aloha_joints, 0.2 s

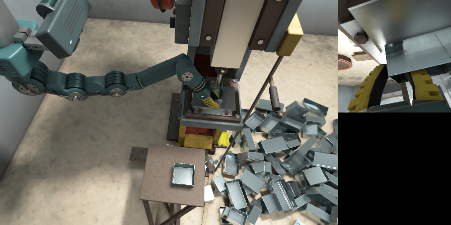R joints -16 58 15 39 -11 -74 16, 712 96 310, 64 -1 -77, 2 100 0, 29. Torso joints 55. Camera 557 -499 1109, -5 54 -84, 99 10 1
[-0.276, 1.007, 0.269, 0.683, -0.188, -1.294, 0.281, 0.31, 0.055]

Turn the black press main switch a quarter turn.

[-0.280, 0.964, 0.313, 0.733, -0.188, -1.346, 0.275, 0.31, 0.055]
